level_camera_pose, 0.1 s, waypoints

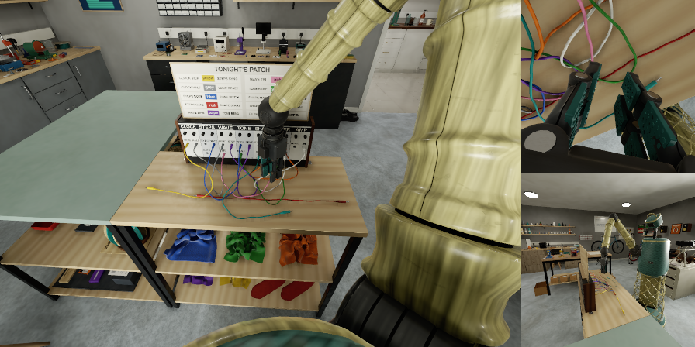R 39 497 588, 1 100 3, 67 1 -74, 28. Base. Head -37 40. Camera 622, 0 65 76, 100 0 0
R510624397501600503567501426028 B500500500 E500500

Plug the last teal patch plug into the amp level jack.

R512626390502600502553500415028
